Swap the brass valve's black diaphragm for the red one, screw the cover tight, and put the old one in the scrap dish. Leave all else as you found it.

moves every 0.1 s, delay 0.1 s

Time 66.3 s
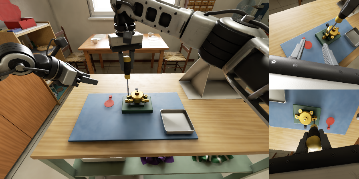C541 R491560351500600500408500462029e548522310 L456568341548567557576500435048e379536259 E494540

R500497500500546500500
R500499500500556500500
R499500500500558500500
R499500500500558500500
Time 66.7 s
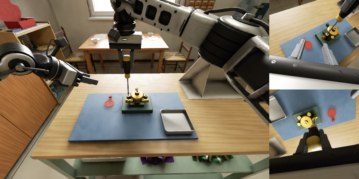C541 R491559351500600500404500528029e548521310 L456568341548567556576500435048e379536259 E494540

R499499500500559500500
R500499500500559500500
R500500500500558501500
R500500500500558500500
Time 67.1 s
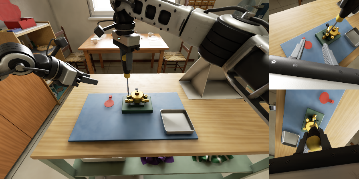C541 R491559351500600500461500592029e548521310 L456568341548567557576500435048e379536259 E494540

R500500500500558500500
R500500500500559500500
R500500500500559500500
R500500500500558500500
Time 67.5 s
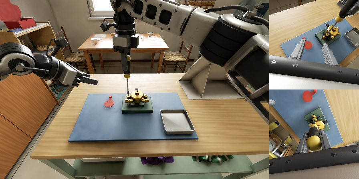C541 R491559351499600500536500593029e548520309 L456568341548567557576500435048e379536259 E494540

R500500500500558500500
R501500500500559500500
R501499500500559500500
R500499500500558500500
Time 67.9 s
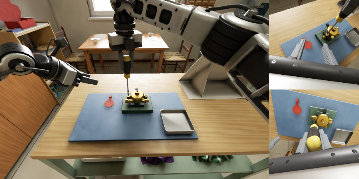C541 R491559351500600500595500532029e548520309 L456568341548567556576500435048e379536259 E494540

R500500500500558500500
R500500500500558500500
R501500500500559500500
R500499500500559500500
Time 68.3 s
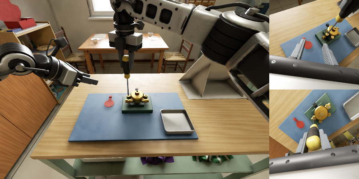C541 R491559351500600501586500448029e548519309 L456568341548567556576500435048e379536259 E494540

R500500500500554500500
R500503500500534500500
R500506500500508500500
R500505500499478500500
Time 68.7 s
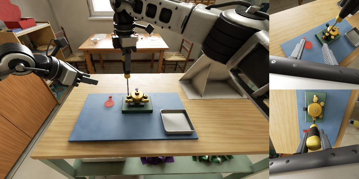C541 R491560351500600501529501404029e548519309 L456568341548567557576500435048e379536259 E494540

R500504501500454500500
R500503500500443500500
R500503500500441500500
R500503501500441500500
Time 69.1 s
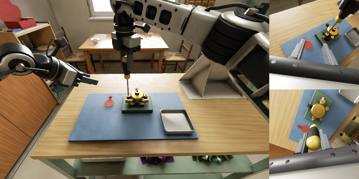C541 R491560351500600501581500442029e548520309 L456568341548567557576500435048e379536259 E494540

R500503501500440500500
R500503500500440500500
R500503500500441500500
R500503500500441500500
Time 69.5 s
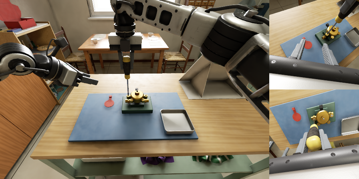C541 R491560351500600501599500515029e548520310 L456568341548567557576500435048e379536259 E494540

R499503500500440500500
R499503500500440500500
R500503500500441500500
R500503500500441500500
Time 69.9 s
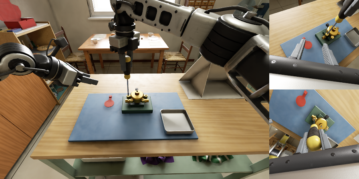C541 R491560351500600500551500586029e548521310 L456568341548567557576500435048e379536259 E494540

R500503500500440500500
R500503500500440500500
R500503500500441500500
R500503501500441500500
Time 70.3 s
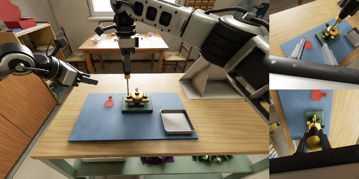C541 R491560351500600500467500594029e548521310 L456568341548567557576500435048e379536259 E494540

R500503501500440500500
R500503500500440500500
R500503500500441500500
R500503501500441500500
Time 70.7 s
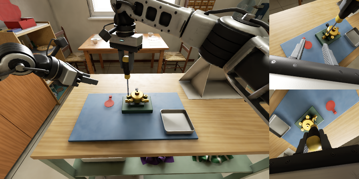C541 R491560351500600500403500524029e548521310 L456568341548567557576500435048e379536259 E494540

R500503501500444500500
R500503500500465500500
R500503500500487500500
hold
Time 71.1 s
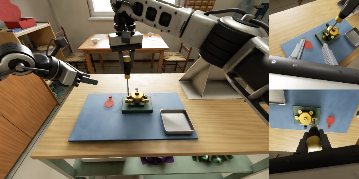C541 R491560351500600500407500464029e548522310 L456568341548567557576500435048e379536259 E494540

hold
R500500500
R500497500500503500500
R499496500500524500500
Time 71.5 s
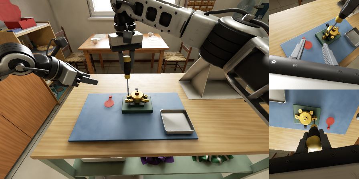C541 R491560351500600500407500462029e548522310 L456568341548567556576500435048e379536259 E494540

R499497500500546500500
R500499500500556500500
R500500500500558500500
R500500500500559501500
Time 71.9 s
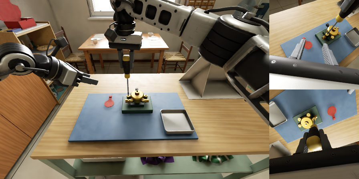C541 R491559351500600500404500528029e548521310 L456568341548567556576500435048e379536259 E494540

R499499500500558501500
R500499500500558500500
R500500500500559500500
R500500500500559500500
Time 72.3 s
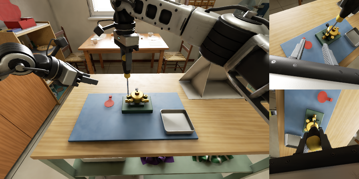C541 R491559351500600500471500596029e548520309 L456568341548567557576500435048e379536259 E494540

R500500501500558500500
R500500501500558500500
R500500500500558500500
R500500500500559500500
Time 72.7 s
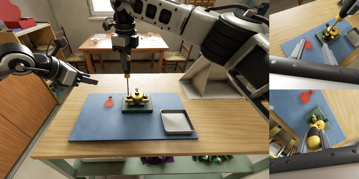C541 R491559351500600500555500584029e548520309 L456568341548567556576500435048e379536259 E494540

R500500500500559500500
R500500500500558500500
R500499500500558500500
R500499500500558500500
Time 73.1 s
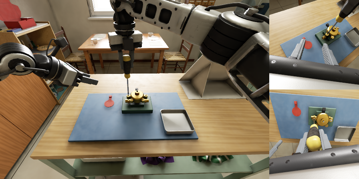C541 R491559351500600500598500522029e548519309 L456568341548567556576500435048e379536259 E494540

R500500500500559500500
R501500500500559500500
R501500500500558500500
R500499500500558500500
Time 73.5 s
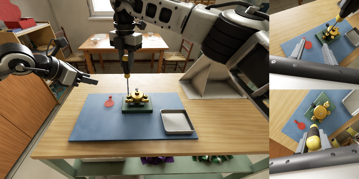C541 R491559351500600500579500439029e548519309 L456568341548567556576500435048e379536259 E494540

R500500499500555500500
R500504499500534500500
R501507500500508500500
R501505501500478500500
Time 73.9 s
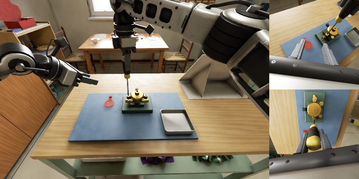C541 R491560351500600500529500404029e548518309 L456568341548567557576500435048e379536259 E494540

R500504501500454500500
R500503501500444500500
R499503501500442500500
R499503500500441500500
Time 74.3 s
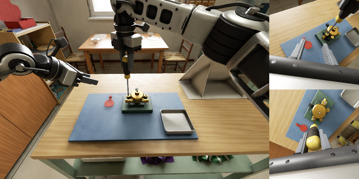C541 R491560351500600500587500450029e548519309 L456568341548567557576500435048e379536259 E494540

R499503500500441500500
R500503500500441500500
R500503500500441500500
R500503500500441500500
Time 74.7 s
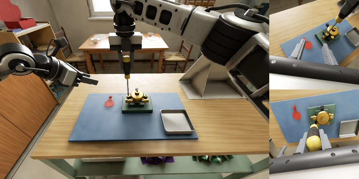C541 R491560351500600501594500535029e548520310 L456568341548567557576500435048e379536259 E494540

R500503501500441500500
R500503501500441500500
R500503500500441500500
R500503500500441500500
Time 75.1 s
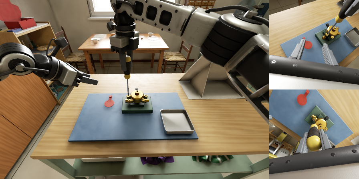C541 R491560351500600500534500594029e548520310 L456568341548567557576500435048e379536259 E494540

R500503500500441500500
R500503500500441500500
R500503500500441500500
R500503501500441500500
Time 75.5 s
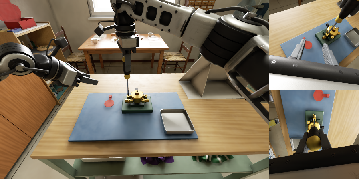C541 R491560351499600500460500591029e548521310 L456568341548567557576500435048e379536259 E494540

R500503501500441500500
R500503500500441500500
R500503500500441500500
R500503501500441500500
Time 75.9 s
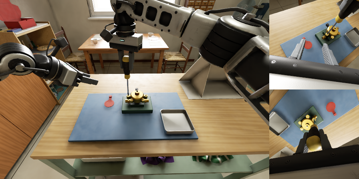C541 R491560351500600500404500528029e548521310 L456568341548567557576500435048e379536259 E494540

R500503501500441500500
R500503500500441500500
R500503500500445500500
R500503501500466500500
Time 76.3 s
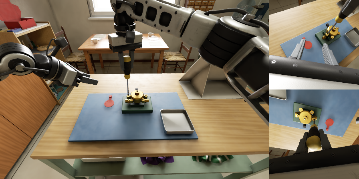C541 R491560351500600500422500438029e548522310 L456568341548567557576500435048e379536259 E494540

R500503501500487500500
hold
hold
R500499500
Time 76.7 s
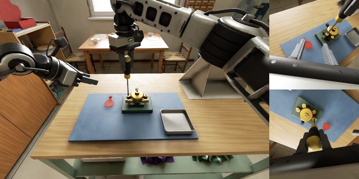C541 R491560351500600500429500429029e548522310 L456568341548567557576500435048e379536259 E494540

R500495500500504500500
R500491500500524500500
R499490500500545500500
R499490500500555500500
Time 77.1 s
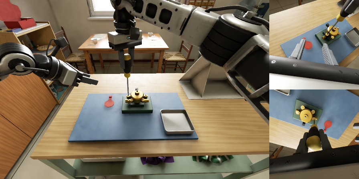C541 R491558351500600500414500449029e548520309 L456568341548567556576500435048e379536259 E494540

R500491500500557500500
R502490500500558500500
R504489500500558501500
R507489500500557501500
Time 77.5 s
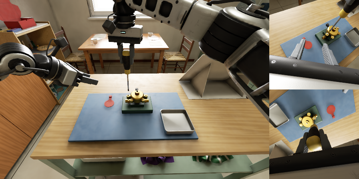C541 R491553351500600500405500532029e547518309 L456568341548567557576500435048e379536259 E494540

R511490500500557500500
R512491500500557500500e510490498
R513493501500558500500e511490498
R514495501500558500500e513493498
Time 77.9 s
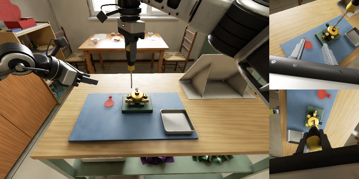C541 R496549351500600500462500593029e550514308 L456568341548567556576500435048e379536259 E494540

R514496500500558501500
R515498500500557501500
R515499501499557500500
R515501501499558500500
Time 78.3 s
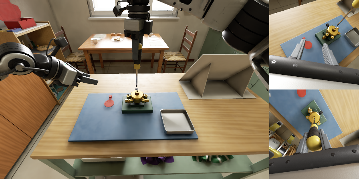C541 R503548351499600500555500583029e558512308 L456568341548567556576500435048e379536259 E494540

R515503501500558500500
R514505500500557500500
R513506500500557500500
R513508500500558500500
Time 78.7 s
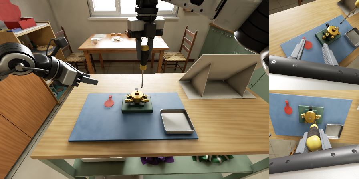C541 R508550352500600501597500523029e563512307 L456568341548567556576500435048e379536259 E494540

R512509500499558500500
R509510500499558500500
R505510500500557500500
R503509500500557500500
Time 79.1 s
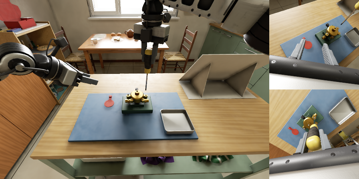C541 R513554352500600500580500440029e568513307 L456568341548567556576500435048e379536259 E494540

R501508500500558500500
R500508500500558500500e500496499
R500507500500554500500
R500504500500533500500
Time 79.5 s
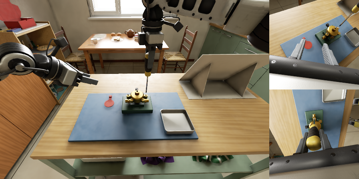C541 R514558352500600500498500400029e569512306 L456568341548567556576500435048e379536259 E494540

R500501500500512500500
hold
R500499500
hold
hold
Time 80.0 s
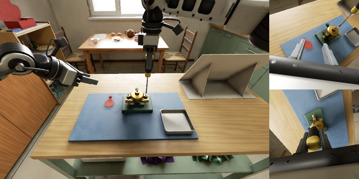C541 R514558352500600500487500401029e569512306 L456568341548567557576500435048e379536259 E494540

R500503500
R500507499
R500508499
R500507500
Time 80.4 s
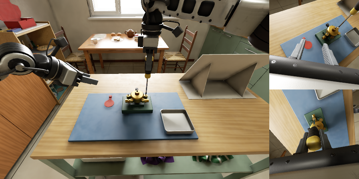C541 R513560352501600500487501401029e569513307 L456568341548567556576500435048e379536259 E494540

hold
hold
hold
R500503500500476500500
R500503500500452500500
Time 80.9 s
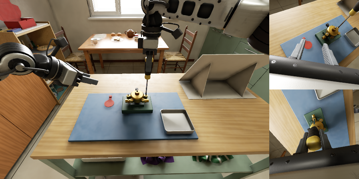C541 R513561352500600500487500401029e569513307 L456568341548567557576500435048e379536259 E494540

R500503501500443500500
R500503501499442500500
R500503501500441500500
R500503500500441500500
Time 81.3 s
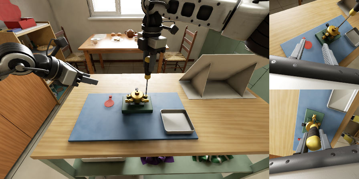C541 R513561352500600500568500427029e570516308 L456568341548567557576500435048e379536259 E494540

R500503500500442500500
R500504500500442500500
R500504500500441500500
R500504501500441500500
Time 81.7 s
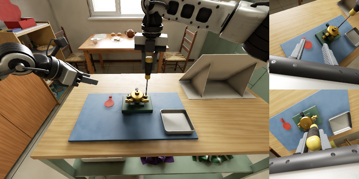C541 R513561352500600501600500505029e570518308 L456568341548567557576500435048e379536259 E494540

R500504501500441500500
R500504500500442500500
R500504500500442500500
R500504501500441500500
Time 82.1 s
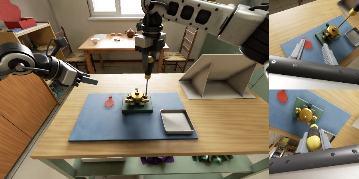C541 R513561352500600500569500573029e570519308 L456568341548567557576500435048e379536259 E494540

R500504501500441500500e501502500
R500504500500442500500e501501500
R500504500500442500500
R500504500500441500500
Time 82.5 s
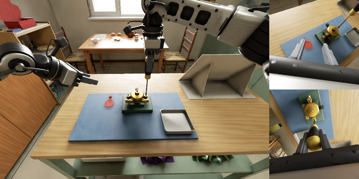C541 R513561352500600500489500599029e570519309 L456568341548567557576500435048e379536259 E494540

R500504501500441500500
R500504501500441500500
R500504501500441500500
R500504500500442500500
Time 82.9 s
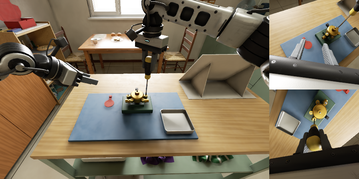C541 R513561352500600500411500546029e570521309 L456568341548567557576500435048e379536259 E494540

R500504500500442500500
R500504500500445500500
R500504501500465500500
hold
